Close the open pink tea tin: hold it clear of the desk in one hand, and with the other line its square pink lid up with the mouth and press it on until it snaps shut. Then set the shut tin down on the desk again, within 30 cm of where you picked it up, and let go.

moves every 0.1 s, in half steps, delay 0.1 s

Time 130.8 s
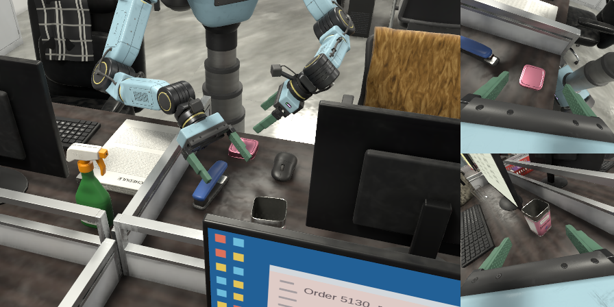C537 R498680473557549434424500435110e416668565 L516689543433573515523501597110e575650607

R530516481 L481526495499508496500
L492510498
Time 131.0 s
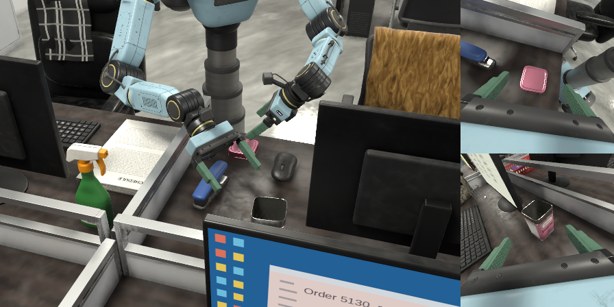C537 R502683470557549434424501435110e423668563 L513693542435574519528500596110e569648604

hold
R500500500 L500500500500500500500
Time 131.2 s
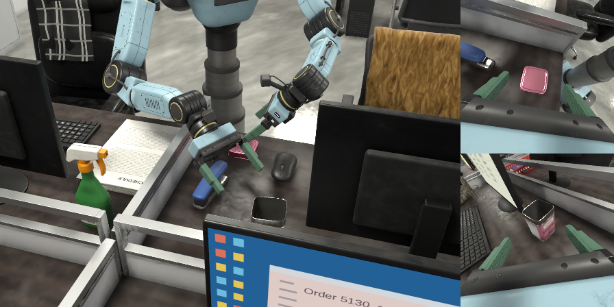C537 R503683470557549434424500435110e424668563 L513694542436574519528500596110e567648603

hold
hold
R504510493500502500500 L498506501
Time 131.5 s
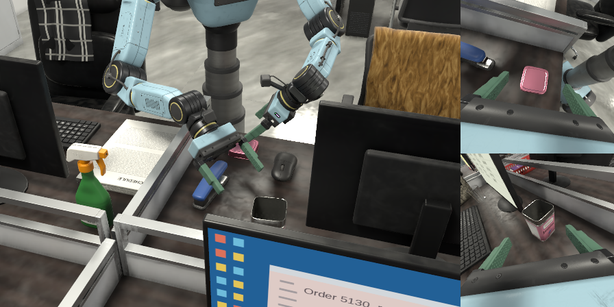C537 R503684470557549434424500435110e424669563 L513694542436574519529500596110e567648603

R512528484500506500500 L491518502
R521550472500508500500 L487534503
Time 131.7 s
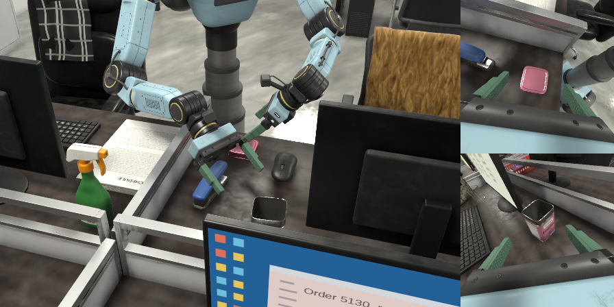C537 R503684469556549433423500436110e425669563 L513694542436574519528500596110e567648603

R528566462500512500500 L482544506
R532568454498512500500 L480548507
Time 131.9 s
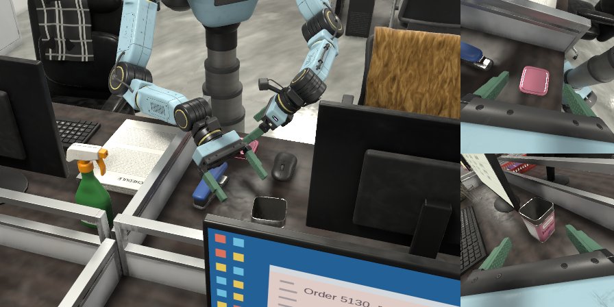C537 R506689466554549432422501438110e430669563 L511698542436574519528500596110e565649603

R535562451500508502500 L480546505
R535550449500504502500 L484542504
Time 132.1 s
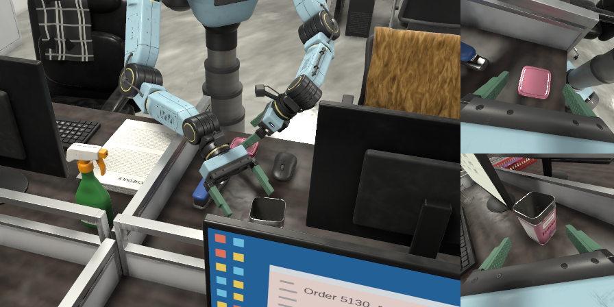C537 R509697462551548429419501441110e438669562 L509703543436574519529500596110e563651604

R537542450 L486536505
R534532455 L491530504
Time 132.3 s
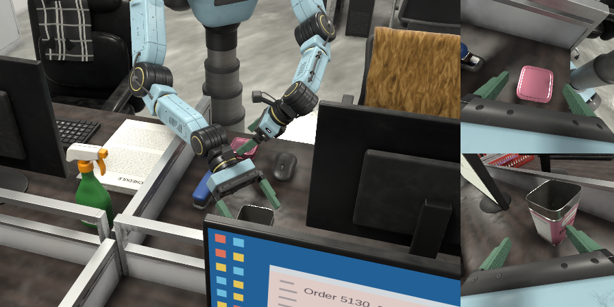C537 R513703456550549428418500443110e445666558 L507707543436574519529500596110e560652604

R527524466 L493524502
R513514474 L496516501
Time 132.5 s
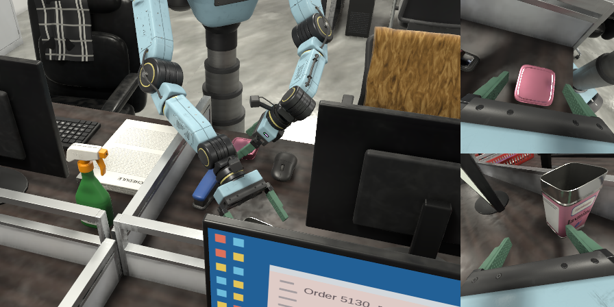C537 R517706451550549428418500443110e453660553 L506711544436574519529500596110e558653604

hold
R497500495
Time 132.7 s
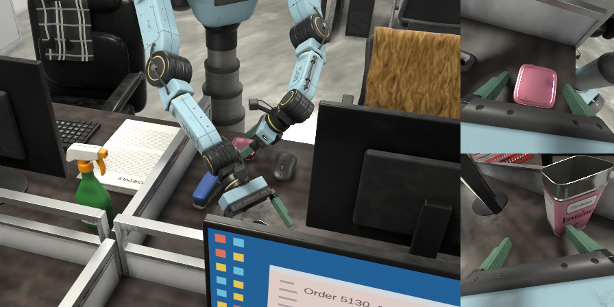C537 R519708449550549428418500443110e458654550 L506713544436574519529500596110e557653604

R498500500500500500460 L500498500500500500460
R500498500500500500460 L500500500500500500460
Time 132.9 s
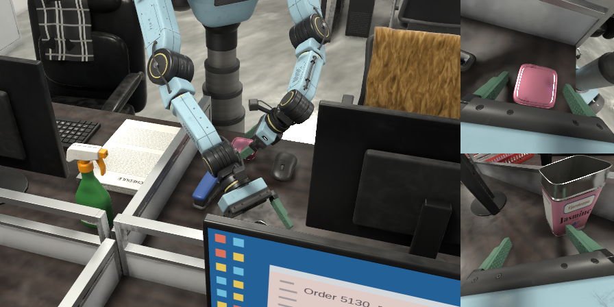C537 R518708448550549428418500443110e459653549 L506713544436574519528500596110e557653604

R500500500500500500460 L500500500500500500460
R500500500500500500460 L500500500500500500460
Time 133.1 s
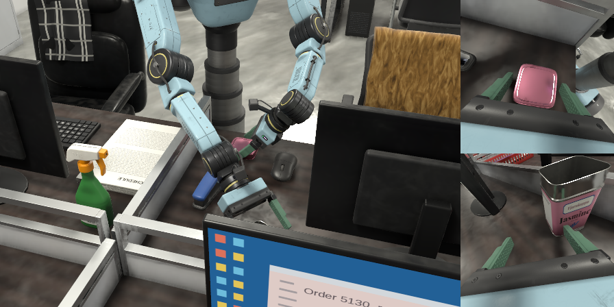C537 R518708448550548428418500443095e459654549 L506713544436574519528500596087e557653604

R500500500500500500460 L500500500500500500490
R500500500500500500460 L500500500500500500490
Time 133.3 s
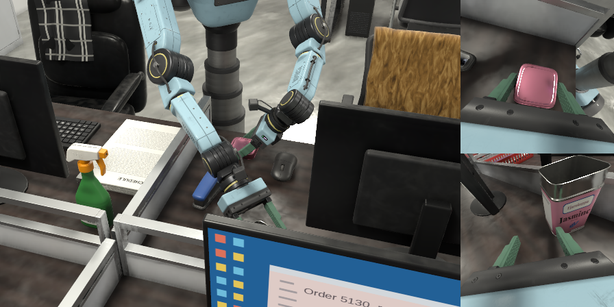C537 R518708448550548428418500443066e459653549 L506713544436574519528500596080e557653604

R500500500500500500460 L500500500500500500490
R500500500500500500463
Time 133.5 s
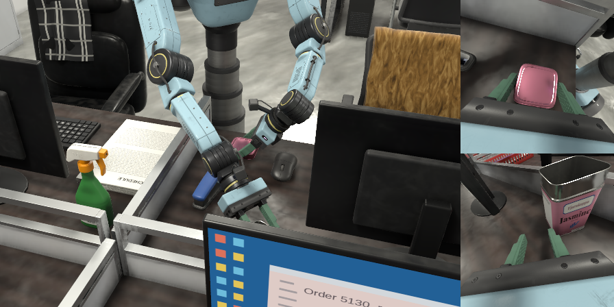C537 R518708448550548428418500443037e459654549 L506713544436574519528500596080e557653604

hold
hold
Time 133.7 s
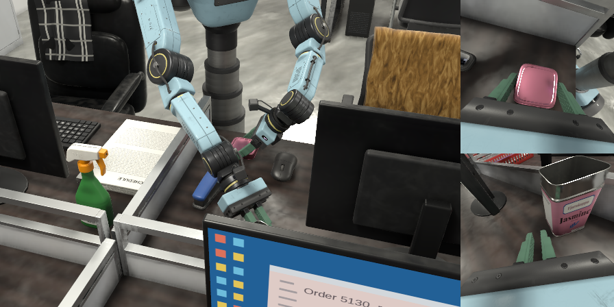C537 R518708448550548428418500443001e459653549 L506713544436574519528500596080e557653604

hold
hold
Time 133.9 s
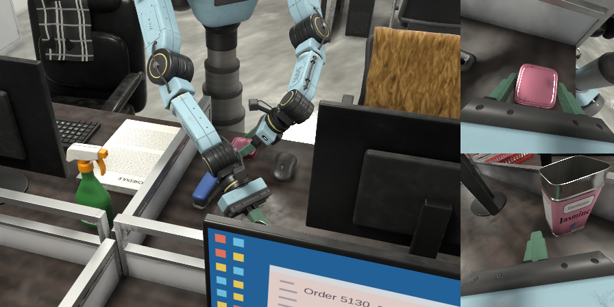C537 R518708448550548428418500443000e459653549 L506713544436574519528500596080e557653604

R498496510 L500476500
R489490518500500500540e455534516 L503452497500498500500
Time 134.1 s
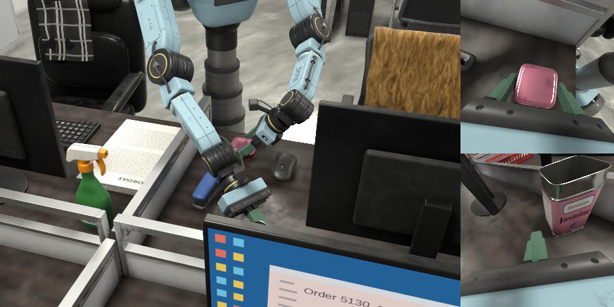C537 R518708448550549428418500443000e459654549 L506712544436574519528500596080e557653604

R478480521500500500540 L511428488500496500500e539484499
R472472520500498500540 L521414481500492500500e545474493
